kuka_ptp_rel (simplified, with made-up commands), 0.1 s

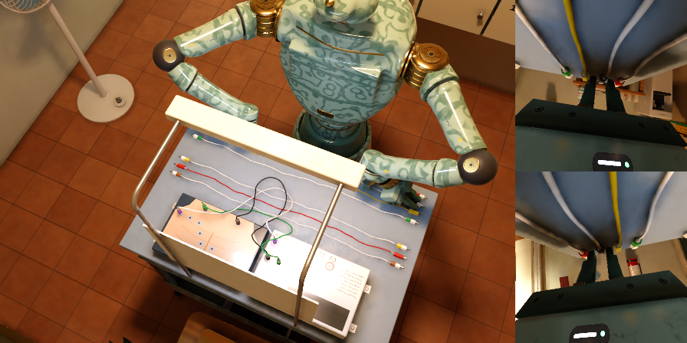R joints 103 43 -134 130 115 -134 53, 330 -358 20, 0 -75 -67, 100 0 0, 19. L joints 101 45 -133 130 117 -138 54, 325 367 19, -2 76 -65, -100 -1 2, 19. Torso joints 290. Base. Camera 989 226 1429, -36 -22 -91, -43 90 -5

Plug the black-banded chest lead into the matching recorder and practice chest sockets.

R: PTP_REL {A1 -0.18, A2 -0.15, A3 0.08, A4 -0.24, A5 -0.07, A6 0.09, A7 -0.10}
L: PTP_REL {A1 -0.13, A2 -0.05, A3 0.03, A4 -0.12, A5 -0.10, A6 0.07, A7 -0.07}
